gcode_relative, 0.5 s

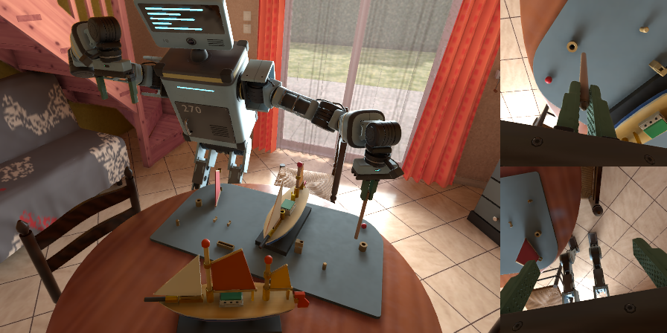R 476 -114 462, 0 0 -100, 0 -100 0, 110. L 447 719 237, 0 0 -100, 37 -93 0, 10. Base. Camera 1269 603 779, -82 -26 -51, -31 95 1

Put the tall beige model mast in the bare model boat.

T2 G91 G1 X8.3 Y-106.5 Z51.5 A-0.1 B0.1 C-1.0 S0.0
